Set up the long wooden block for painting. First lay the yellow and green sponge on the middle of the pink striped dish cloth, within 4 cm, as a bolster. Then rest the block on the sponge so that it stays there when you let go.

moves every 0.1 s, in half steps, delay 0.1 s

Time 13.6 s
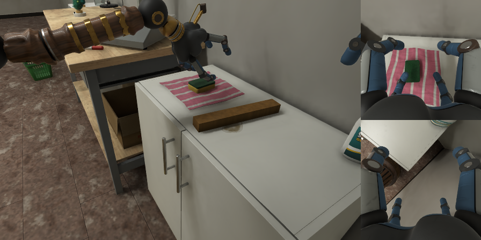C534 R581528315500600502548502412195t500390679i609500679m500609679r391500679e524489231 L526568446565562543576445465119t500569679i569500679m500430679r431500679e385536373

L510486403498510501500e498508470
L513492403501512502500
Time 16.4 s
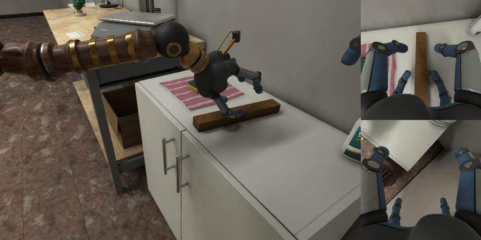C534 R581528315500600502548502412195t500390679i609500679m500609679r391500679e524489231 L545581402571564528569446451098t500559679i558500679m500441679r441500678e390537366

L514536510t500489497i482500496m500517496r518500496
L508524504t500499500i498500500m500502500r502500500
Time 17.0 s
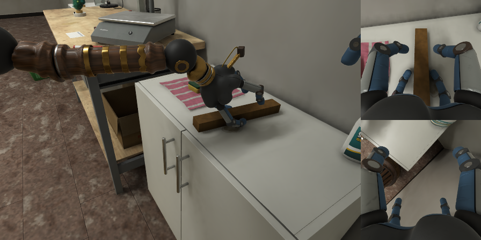C534 R581528315500600502548502412195t500390679i609500679m500609679r391500679e524489231 L549589404571565528568446451093t500557679i556500679m500444679r444500679e395535370

hold
Lm500507501r507500501
Lm500505502r505500502
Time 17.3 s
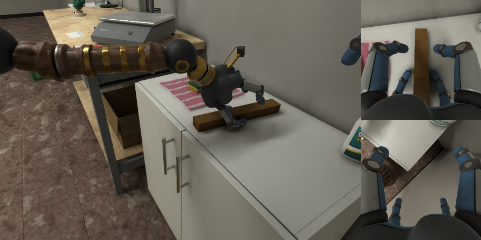C534 R581528315500600502548502412195t500390679i609500679m500609679r391500679e524489231 L549589404571565528568446451094t500557679i557500679m500444679r444500679e395535370

Lm500505502r505500502
Lm500505502r505500502
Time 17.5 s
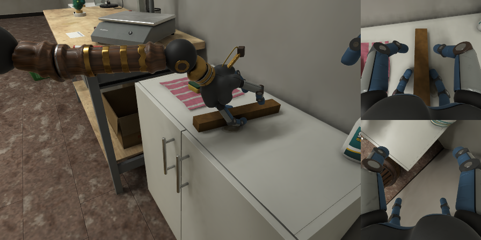C534 R581528315500600502548502412195t500390679i609500679m500609679r391500679e524489231 L549589404571565528568446451089t500557679i557500679m500448681r448500681e395535370

Lm500505502r505500502
Lm500505501r505500501
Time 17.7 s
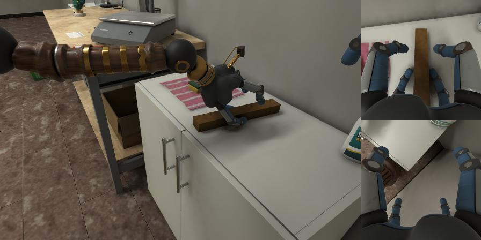C534 R581528315500600502548502412195t500390679i609500679m500609679r391500679e524489231 L549589404571565528568446451087t500557679i557500679m500450682r450500682e395535370

Lm500506501r505500501
Lm500507501r506500501
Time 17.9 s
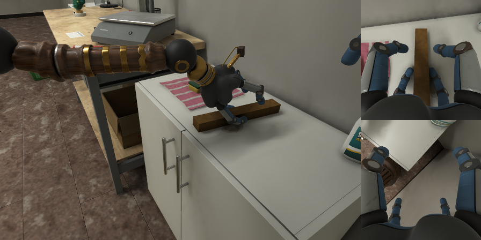C534 R581528315500600502548502412195t500390679i609500679m500609679r391500679e524489231 L549589404571565528568446451084t500557679i557500679m500453683r453500683e395535370

Lm500507500r507500500
Lm500509499r508500499
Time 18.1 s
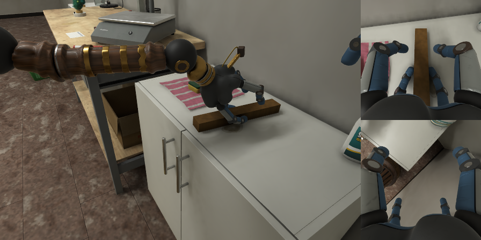C534 R581528315500600502548502412195t500390679i609500679m500609679r391500679e524489231 L549589404571565528568446451080t500557679i557500679m500457683r456500684e395535370

Lm500510498r510499499
Lm499510498
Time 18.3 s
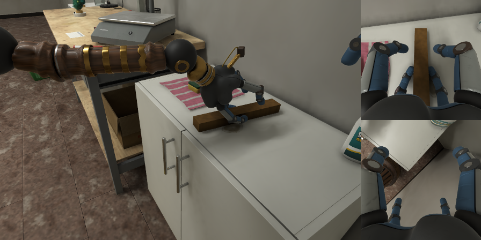C534 R581528315500600502548502412195t500390679i609500679m500609679r391500679e524489231 L549590404571565528568446451077t500557679i557500679m501460684r458501684e395535370

Lr507498499
Lm497507498r506498498
